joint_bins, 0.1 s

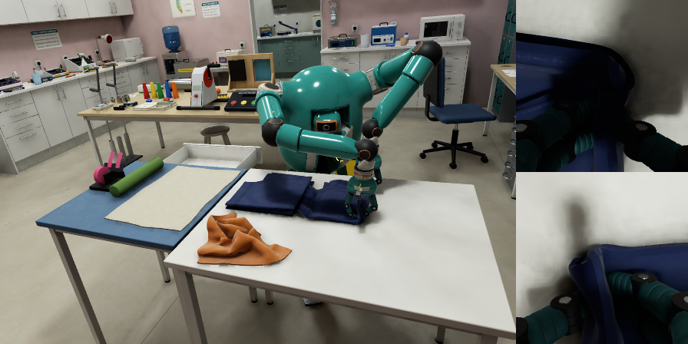R joints 97 32 -76 73 -94 86 1, 542 -43 822, -5 -4 -100, -50 -87 6, 4, tips 0 -10 142, 12 9 144, -12 13 144. L joints 133 38 -127 117 -77 36 150, 377 52 824, -3 -7 -100, 48 87 -7, 4, tips 0 14 145, 12 -7 146, -12 -8 145. Torso joints 435. Base. Camera 1504 -470 1476, -90 10 -41, 15 98 -10

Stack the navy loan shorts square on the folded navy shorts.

129 129 129 131 129 129 129 0 128 128 128 128 128 128 128 128 128 130 129 130 129 131 130 127 0 128 128 128 128 128 128 128 128 128 128 128 128 128
